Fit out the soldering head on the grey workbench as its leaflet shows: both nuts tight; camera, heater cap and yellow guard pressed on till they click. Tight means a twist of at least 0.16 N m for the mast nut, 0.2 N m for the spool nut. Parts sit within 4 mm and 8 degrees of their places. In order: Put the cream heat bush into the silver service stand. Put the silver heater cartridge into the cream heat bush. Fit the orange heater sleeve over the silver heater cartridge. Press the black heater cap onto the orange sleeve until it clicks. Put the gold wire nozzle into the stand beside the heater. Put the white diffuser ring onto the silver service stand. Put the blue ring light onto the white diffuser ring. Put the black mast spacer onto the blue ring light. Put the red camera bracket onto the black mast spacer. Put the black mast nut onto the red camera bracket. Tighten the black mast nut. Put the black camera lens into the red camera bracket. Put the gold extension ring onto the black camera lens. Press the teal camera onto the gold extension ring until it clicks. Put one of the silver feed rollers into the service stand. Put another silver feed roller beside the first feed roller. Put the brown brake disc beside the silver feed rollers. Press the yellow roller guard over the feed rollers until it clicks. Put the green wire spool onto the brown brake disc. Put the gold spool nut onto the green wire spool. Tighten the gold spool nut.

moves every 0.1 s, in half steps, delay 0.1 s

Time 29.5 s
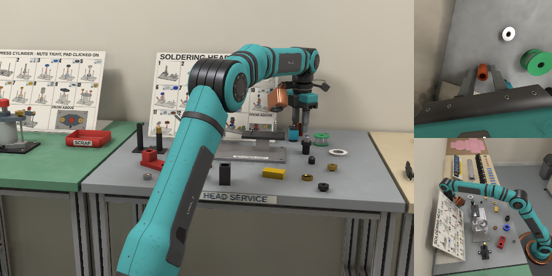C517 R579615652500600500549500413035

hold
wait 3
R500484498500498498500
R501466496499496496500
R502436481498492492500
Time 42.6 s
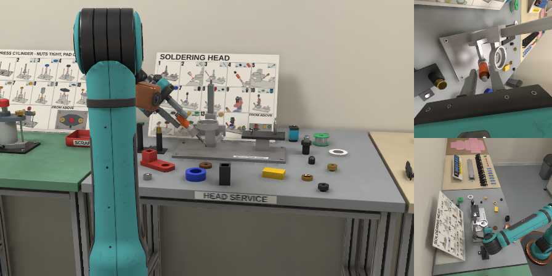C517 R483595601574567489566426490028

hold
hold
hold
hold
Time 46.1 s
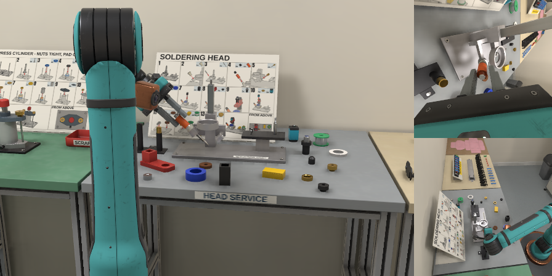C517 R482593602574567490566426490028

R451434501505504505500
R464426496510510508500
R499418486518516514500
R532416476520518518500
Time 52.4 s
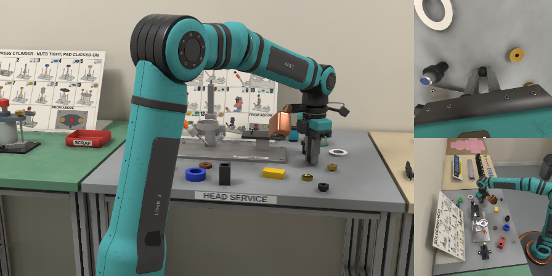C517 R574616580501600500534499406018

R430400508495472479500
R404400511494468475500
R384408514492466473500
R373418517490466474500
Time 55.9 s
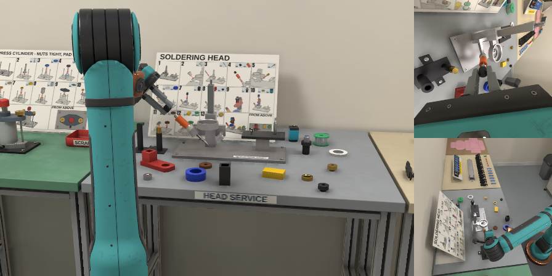C517 R473586603574566488565425490018

hold
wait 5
R503500497
R507504496
R515510495
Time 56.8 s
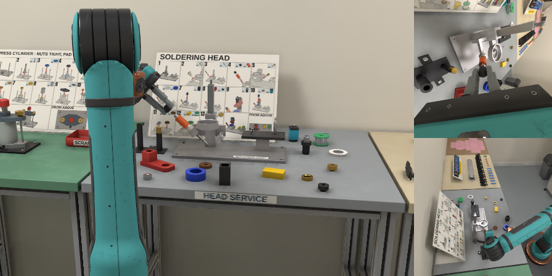C517 R473586603574566488565425490018

R521514493
R523516493
R521516495
R520514496
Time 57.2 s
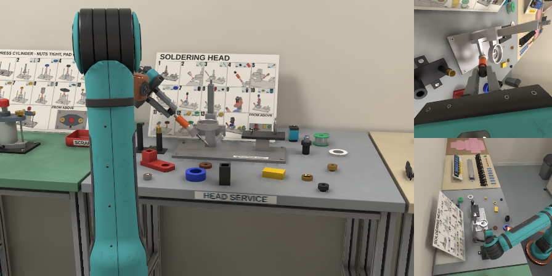C517 R476588603574566488565425490018

R516510496
R511506495
hold
hold
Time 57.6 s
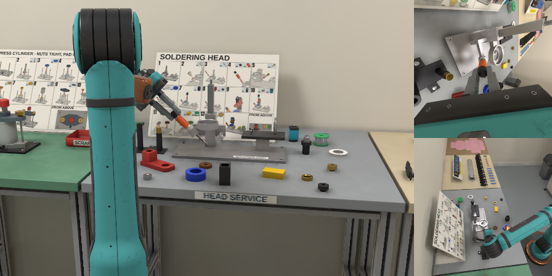C517 R478590602574566488565425490018

hold
R505502497
R507504496
R509508496
R512510497
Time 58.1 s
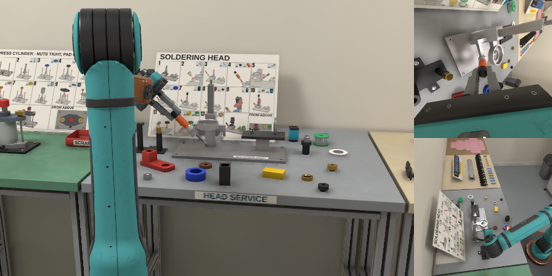C517 R478590602574566488565425490018

hold
R512508497
hold
hold
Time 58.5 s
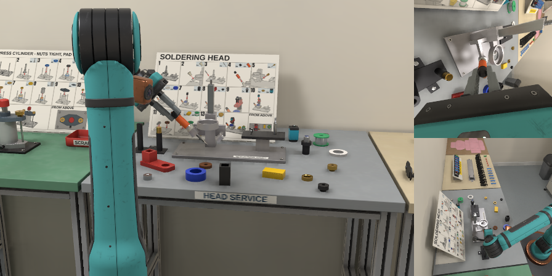C517 R478590602574566488565425490018

R502500498
R493494497
R491492498
R491492498
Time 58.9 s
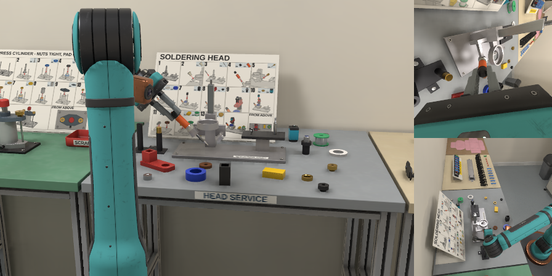C517 R478590602574566488565425490018

hold
hold
hold
R500496498
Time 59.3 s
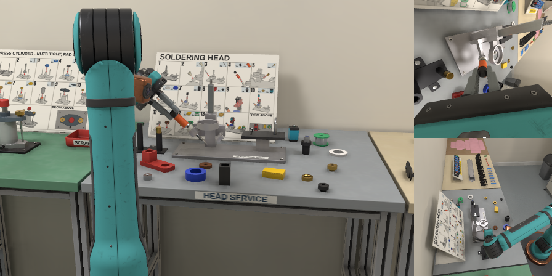C517 R477590602574566488565425490018

hold
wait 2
R505498497501500504500
R511500495502500508500
R515502495502500510500
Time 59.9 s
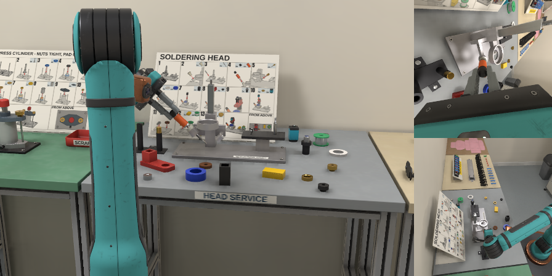C517 R477590603574566488565425490018

R513504495
R505502497500500498500
R498502498498500492500
R498502498498500490500
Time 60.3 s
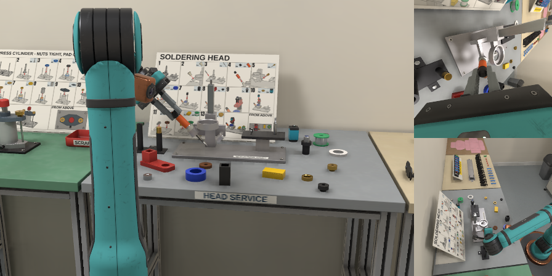C517 R479590602572569489568428490018

hold
hold
hold
R502500498500500500510
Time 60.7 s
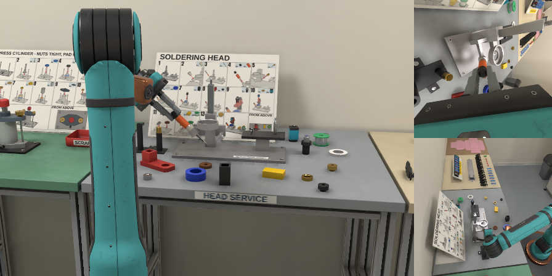C517 R478590602574566488565425490018

hold
hold
hold
hold
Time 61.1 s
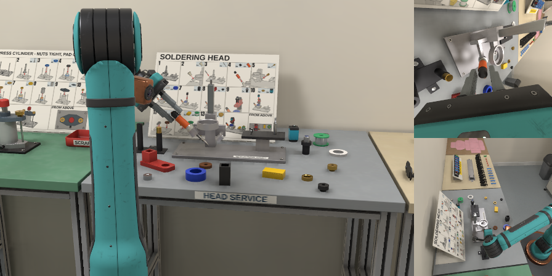C517 R479591602574566488565425490028

hold
R491488498
R482480500
R466470502505504505500
R458466503509506512500
R460470505515512521500
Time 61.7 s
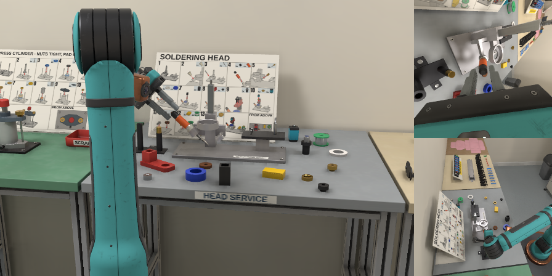C517 R474588603573567488566426488028

R468480505519516531500
R475492508522520536500
R479498509523522540500
R480502511524524542500
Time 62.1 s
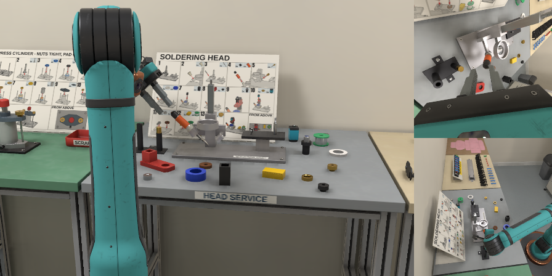C517 R470586604562578490575438477028

R480506513524526542500
R480512513522526542500
R483516514519526541500
R484520512518526541500
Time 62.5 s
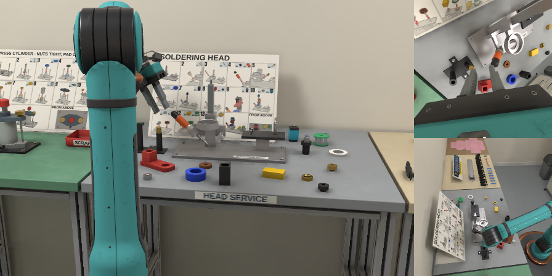C517 R467587607540592493582461458028

R489524507516526542500
R490526502514526544500
R493526497514526542500
R495522495511524539500
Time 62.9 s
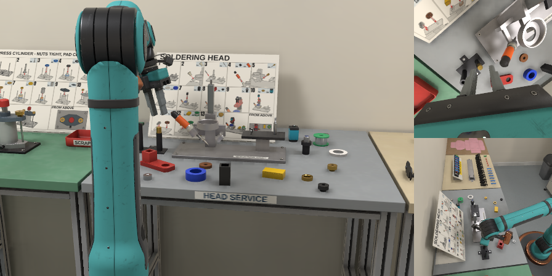C517 R465591608521598496582481445028

R497520495509520533500
R498518492506516525500
R499516494504510518500
R499512496
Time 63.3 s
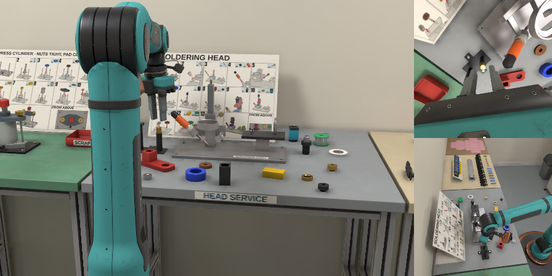C517 R464595607503600500576498436028

hold
hold
hold
hold
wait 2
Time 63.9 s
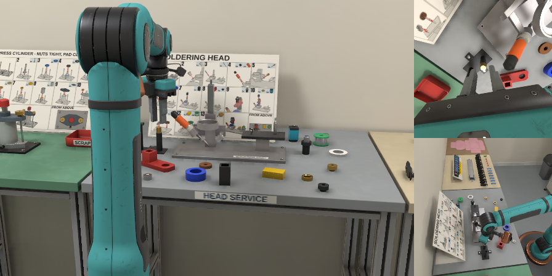C517 R464596607501600500576499435028

hold
R501506496500500502500
R501514496
R501528496
R501534496
R499532496
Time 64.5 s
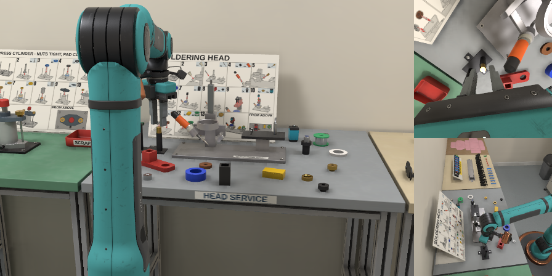C517 R464600607500600500576500435028

R501524496
R499514496
hold
hold
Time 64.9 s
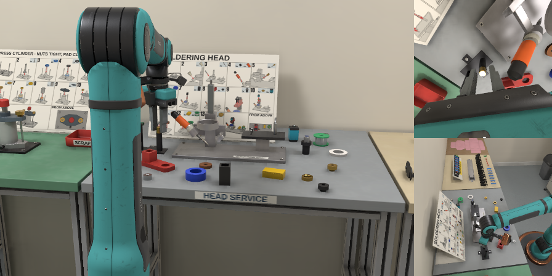C517 R464603607500600500576500435028

R502498498500500500472
hold
hold
hold
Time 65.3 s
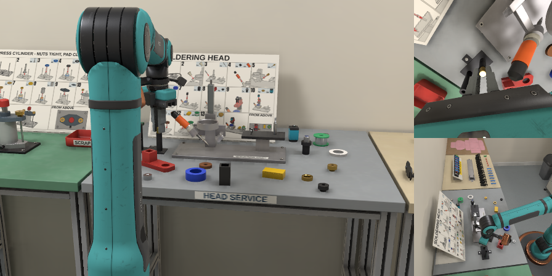C517 R464603607500600500576500435014

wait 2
R500484498
R500468498
R500438498
R502412498500502502500
R505388497502506508500
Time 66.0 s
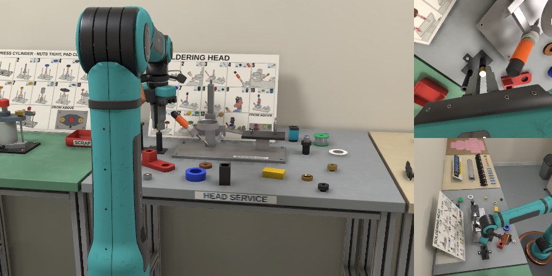C517 R464598607500600500576500435013

R514374497502512516500
R535370492502520526500
R559374489502526534500
R588390482503532538500
